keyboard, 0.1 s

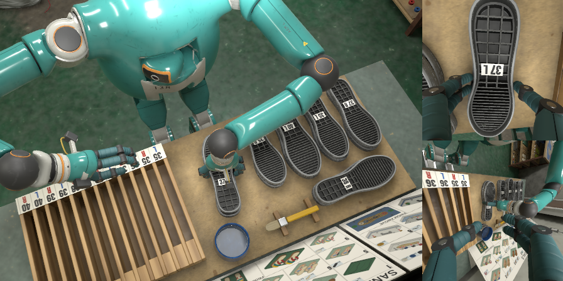R -213 811 269, 66 70 27, 65 -71 28, 36, tips 0 -27 146, 12 26 147, -12 26 147. L 10 1067 331, 0 100 1, -98 0 -20, 70, tips 0 44 146, 12 -42 147, -12 -44 147. Base. Camera 1118, -2 93 38, 100 2 0

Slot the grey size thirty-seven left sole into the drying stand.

R> x1 L> x14 thumb 0 -9 0 middle 0 6 0
